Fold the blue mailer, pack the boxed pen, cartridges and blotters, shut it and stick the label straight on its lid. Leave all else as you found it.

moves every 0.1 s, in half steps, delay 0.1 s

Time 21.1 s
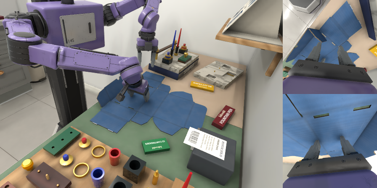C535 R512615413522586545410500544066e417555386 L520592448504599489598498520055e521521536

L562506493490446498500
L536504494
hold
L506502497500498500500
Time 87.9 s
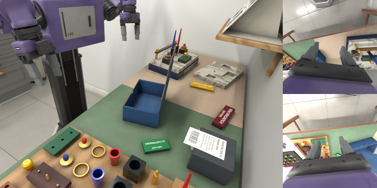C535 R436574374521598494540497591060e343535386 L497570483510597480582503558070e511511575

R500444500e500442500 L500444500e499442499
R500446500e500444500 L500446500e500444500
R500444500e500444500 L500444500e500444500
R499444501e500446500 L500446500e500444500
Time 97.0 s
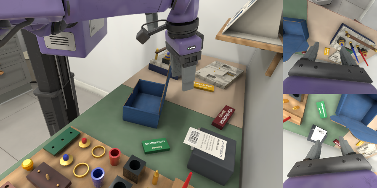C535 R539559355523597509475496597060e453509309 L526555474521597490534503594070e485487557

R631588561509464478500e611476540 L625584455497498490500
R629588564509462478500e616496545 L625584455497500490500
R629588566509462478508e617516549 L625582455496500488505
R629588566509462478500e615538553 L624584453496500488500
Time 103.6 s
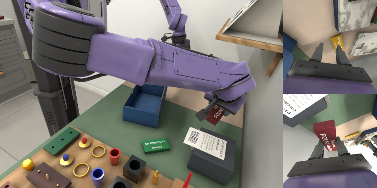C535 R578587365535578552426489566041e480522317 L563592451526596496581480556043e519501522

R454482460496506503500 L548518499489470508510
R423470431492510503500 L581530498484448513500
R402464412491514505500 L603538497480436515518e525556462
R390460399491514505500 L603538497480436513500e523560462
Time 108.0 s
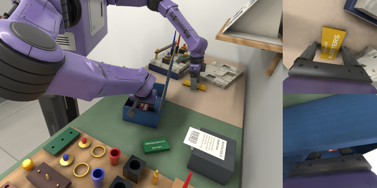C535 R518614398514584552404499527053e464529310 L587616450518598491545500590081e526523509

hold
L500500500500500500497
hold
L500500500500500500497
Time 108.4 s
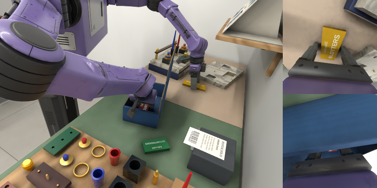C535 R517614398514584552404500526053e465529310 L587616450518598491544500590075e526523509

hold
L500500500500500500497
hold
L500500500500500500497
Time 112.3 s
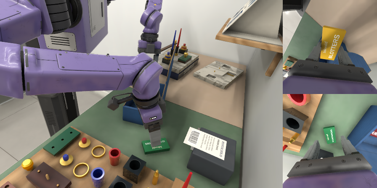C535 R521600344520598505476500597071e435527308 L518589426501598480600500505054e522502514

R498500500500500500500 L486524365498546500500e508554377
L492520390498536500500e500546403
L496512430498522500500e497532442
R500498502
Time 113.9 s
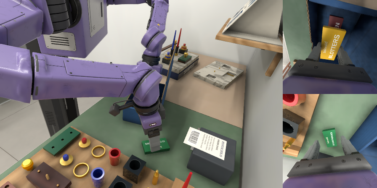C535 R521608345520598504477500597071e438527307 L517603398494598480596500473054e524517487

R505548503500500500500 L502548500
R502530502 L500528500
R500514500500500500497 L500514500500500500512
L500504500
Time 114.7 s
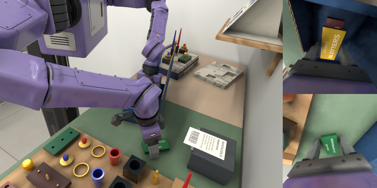C535 R522616345520598505477500597061e443528307 L518611398494598480596500473066e524523486

R500500500500500500497
R500500500
R500500500500500500497
hold
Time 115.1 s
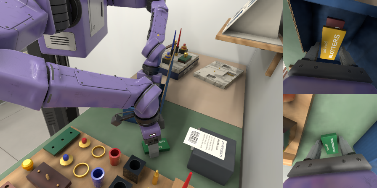C535 R522616345520598505477500597055e443528307 L518611398494598480596500473066e524523486

R500500500500500500497
hold
R500500500500500500497
hold
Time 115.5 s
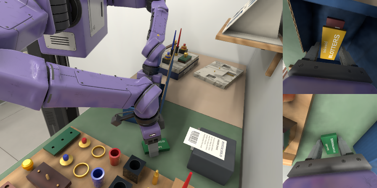C535 R522616345520598505477500597049e443528307 L518611398494598480596500473066e524523486

R498500500500500500497
hold
R500500500500500500497
hold
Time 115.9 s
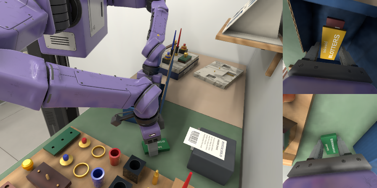C535 R522616345520598505477500597044e443528307 L518611398494598480596500473066e524523486

R500500500500500500497
hold
R498496500 L500496500
R492480501 L498474500
R480460503 L496448501
R454448505 L495416505e500452516
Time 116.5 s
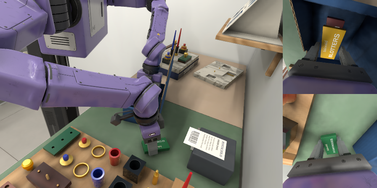C535 R521615345520598505477500597044e442528307 L518609398494598480596500473066e524522486

R430444508500496500500 L494400513500494500500e500442526
R423442512500478500500 L495408547500470500500e498426555
R434438516500456500500 L495428588500444502497e494414582
R458436518500432500500 L499452626502422502500e488410605
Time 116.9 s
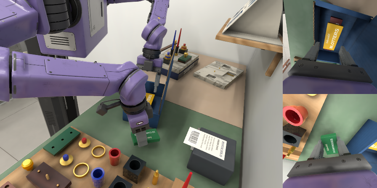C535 R511605346520598506471500596044e429528308 L517594401496598479598500482066e524513490

R479436523500416500500 L499464644503412504500e477410613
R495440531500408502500 L500472650503406504500e464414613
R503446544500406502500 L498474648501404504500e454420610
R508458570500416500500 L498474648501404504500e444428610
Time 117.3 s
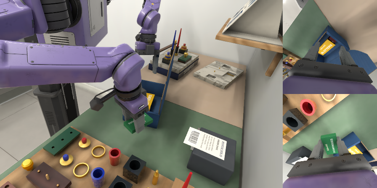C535 R507595350515598514431500573044e422528310 L517587424506598480595501531063e521498508

R515474599500430500500 L497474644503408504497e437436605
R521492624500450500500 L499478628503420504500e439450590
R525506640500464500500 L499484601502436502497e448466571
R528514645500474500500 L501490562502460502500
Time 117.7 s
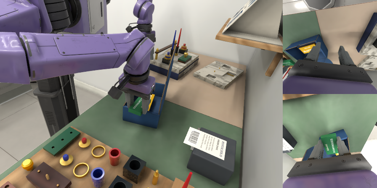C535 R510591366508598519409500541044e435527308 L517583447513598484569502573057e511487526

R526518644502478500500 L501496530502480502497
R523514626502484500500
R517512601502488500500 L500500502500498500497
R512506563
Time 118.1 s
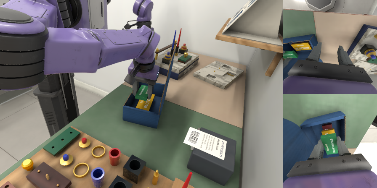C535 R514593389505598519404500529044e462524309 L517582452514598487559502581051e507485532

L498500500500500500497
R501500510
L498500498500500500497
hold
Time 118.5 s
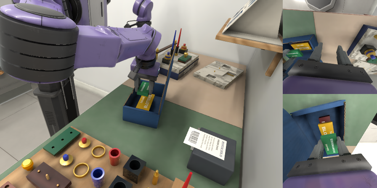C535 R515594395505598520404500527044e471523312 L517582453514598487559502581045e507485532

L500500500500500500497
R500500500500498500500
L500500502500500500497
hold
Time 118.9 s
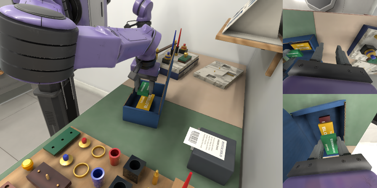C535 R515594395505598520404500527044e471523312 L517582453514598487559502581039e507485532

L500500500500500500497
hold
R502508500 L500500500500500500497
R506528499e506516501
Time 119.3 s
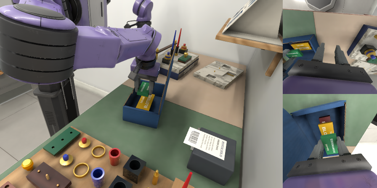C535 R515594395505598520404500526044e471523312 L517582453514598487559502581033e507485532

R510548499 L500500500500500500497
R512560496
R510556497
R504548497
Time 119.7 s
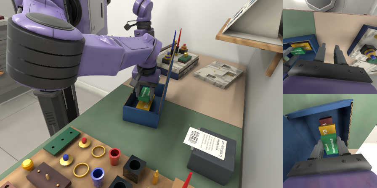C535 R516602394505598520404499526044e472526313 L517582453514598487559502581030e506485532

R500536500
R498522500
R500510500500500500512
R500502500
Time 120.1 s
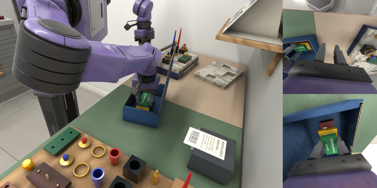C535 R517607394505598520404500526044e474528314 L517582453514598487559502581030e506485532

hold
hold
R500488500
R498462500
R496434501
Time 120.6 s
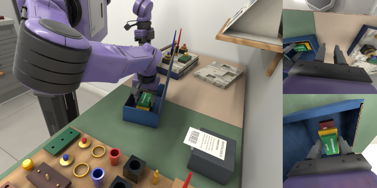C535 R517607394505598520404499526056e474528314 L517582453514598487559502581030e506485532

R494414503
R494420503e485478492
R496446503
R498476500500500500500
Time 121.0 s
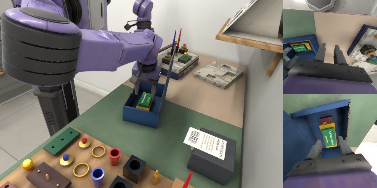C535 R516595394505598520404500526056e471524313 L517582453514598487559502581030e507485532

hold
hold
hold
hold
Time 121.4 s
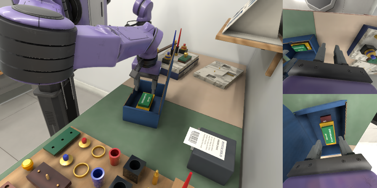C535 R516592394505598520404500526056e471523312 L517582453514598487559502581030e507485532

B496500493
B487500479
B476501461
R491496497 B466502446
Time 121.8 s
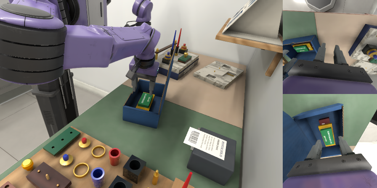C535 R512593392505598520405499530056e466523312 L515583450513598486561503579030e507485530

R489496496 L489496496 B459502435
B455503431
B455503429
B457503433
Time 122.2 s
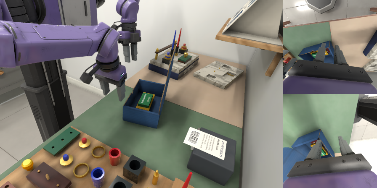C535 R483592380510598519412500547056e427523310 L497582437511598484575502566030e505485518

B463502444
B472501457
B483501473
R507502501 L507502501
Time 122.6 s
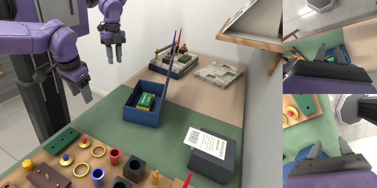C535 R459592375513598517420500560056e390523315 L481582429509598483584502554030e502485507

R510502501
hold
hold
L497498502
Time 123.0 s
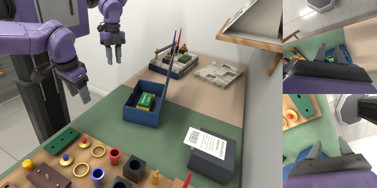C535 R459593375512598517420499561056e386523316 L481582429508598483585502553030e501485506

hold
hold
hold
R521492485501498497500 L530490499502504499500
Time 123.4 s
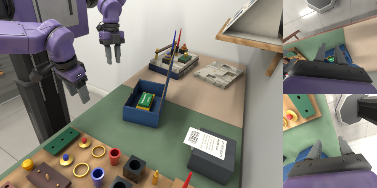C535 R458592375512598517420500561056e386523316 L481582429508598482585502553030e501485506

R543484470500496496500 L556476497501510497500
R574472447499492491500 L594458494501518495500e503518549
R597464432498490489495 L621448493503524494506e505524553
R612460422499488487500 L642442493504526491500e506526545
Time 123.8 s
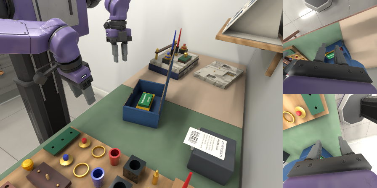C535 R466589370515597517419502558056e388522316 L490578428509598482588500548030e501486510

R620458420499488487490 L649440493504526491500e505524532
R624460422501488486500 L648438492504528491500e507520519
R628462429500488484500 L647442493504530491510e509520504
R632466436500490484500 L646460495506540487500e515526494
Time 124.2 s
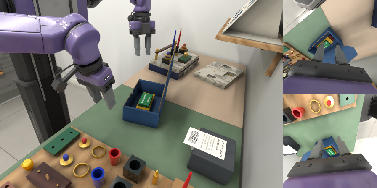C535 R486583357520596518415508552046e395520317 L515568427511598483594495534046e502490517

R636468448497490483500 L645482498506552483500e520534486
R639464472498490485500 L627510502509558481500e522542487
R632458496497488488500 L600528504508558482500
R613458519498490492500 L559528505505542485500
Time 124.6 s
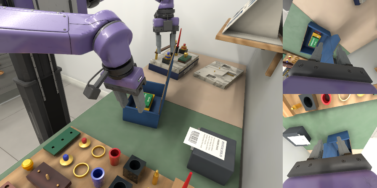C535 R508577349527594520413515547046e409520320 L538565427514598483599487506046e505495515

R586464528499492494500
R552476525 L505504501
hold
hold
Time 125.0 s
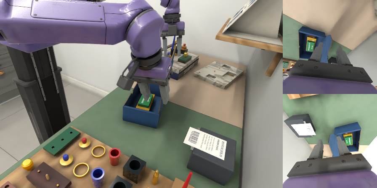C535 R522572353529594520411518543046e423518326 L543568427516597483598482491046e507499515

R502498499499500498500
hold
hold
hold
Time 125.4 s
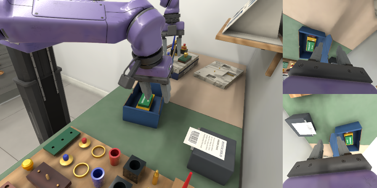C535 R522571353530593520412519543046e423518327 L543568427517597483598482491046e507499515

R498500501
hold
hold
L499500498
hold
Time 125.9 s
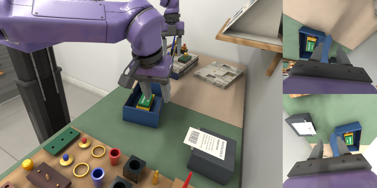C535 R522571353530593520412519543046e423518327 L543568427517597483598482491046e507499515

hold
R504516502e505516501 L501516497
R509532507 L505532492
R512548509 L508550490
R512552512500500500494 L508554490502502499494
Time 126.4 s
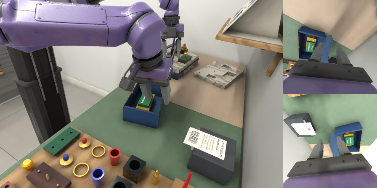C535 R523574354530593520412519543046e424520327 L543571426517597483598482491046e508500514

R498544513 L495544496
R483530515500500500482 L481528499499500498487
R470516513 L468514505
R467508510500500500488 L467506508500500500488e496500514
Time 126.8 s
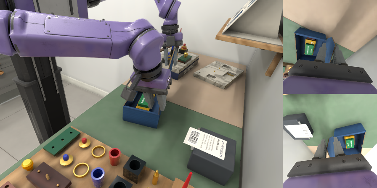C535 R523581356529593520411519543026e425522327 L543578425517597483598481491026e509502512

L476504507500500500500e498504513
R489502504500500500485 L489502504500500500485
R498502501
R498502501500502500500 L498502501500498500500
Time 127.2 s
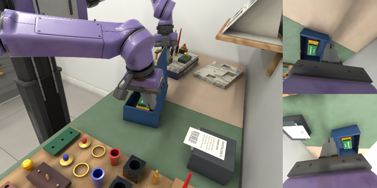C535 R519582357530593520412519543002e422522326 L539578427517597483598481491002e508502514

R493502504503516498500 L493502500497484502500
R484504509506536499500 L487502498495464503500
R478506518511558498500e470492485 L480504498489442504500
R471506526514576496500e468488484 L475506494486424504500
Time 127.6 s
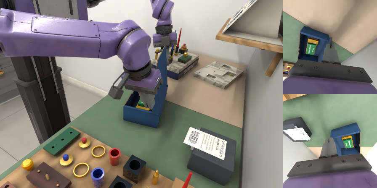C535 R518582358532593519417518553002e420522325 L538579427519597483598481503002e508501514

R469508534516588495500e475482489 L471506489484412505500
R470508541519596496500e485476495 L469506486482404506500
R475508547519598493500e502476503 L468506482480400505500e492464458
R479508552517600490500e517480509 L470508481478400502500e488462452
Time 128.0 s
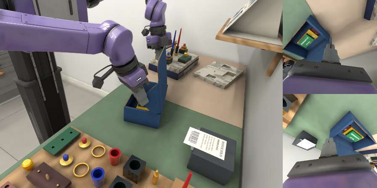C535 R513583363542590509454513588002e415519322 L533579425525596485585486551002e507496511

R485510553517596485500e528486516 L471510478475402496500e486462445
R491512552518590483500e538490522 L472510477475410494500e483462440
R494514545517580478500e540498521 L473512479473420490500e483464443
R495516538513566474500e537508520 L475516482474434483500e482468441
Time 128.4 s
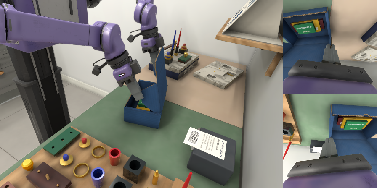C535 R510585371550586492507505600002e418517324 L529581422535593489545494589002e504489503

R493520527507548468500 L474520487475452477500
R491526519500532465500 L475524494478468471500
R488528512495516464500 L477526500482486466500
R487530505491504466500 L479528503489498465500
